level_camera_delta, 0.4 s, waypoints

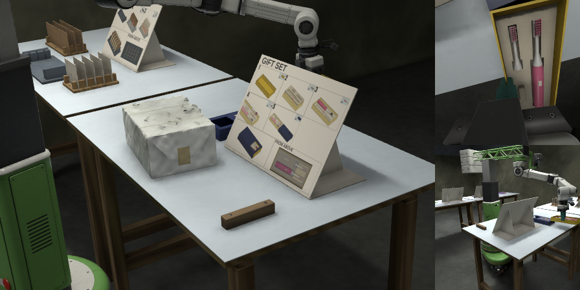R 275 687 1999, 8 100 3, -41 0 91, 2. Base. Camera 781, -2 40 92, 100 6 0

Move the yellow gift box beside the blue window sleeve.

R493543494503501497498 B500500500
